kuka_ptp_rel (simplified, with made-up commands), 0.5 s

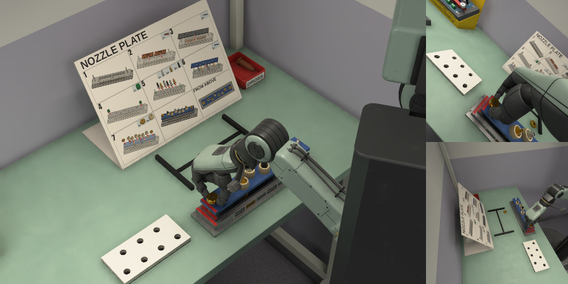R joints -68 -6 123 2 -79 -2, 218 416 88, 0 0 -100, 33 95 0, 11, tips 20 36 148, 21 77 150, 8 54 75, -13 51 67. Torso joints 755. Base. Camera -728 100 1235, 68 22 -70, 30 -96 -2

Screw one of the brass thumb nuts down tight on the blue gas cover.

PTP_REL {A1 -3.20, A2 0.10, A3 -0.11, A4 -2.06, A5 -0.15, A6 3.02}
GRIP(8.7)
SET_thumb({thumb_x -1.7, thumb_y -10.5, thumb_z 2.7})
SET_index({index_x -1.2, index_y 9.8, index_z 3.2})
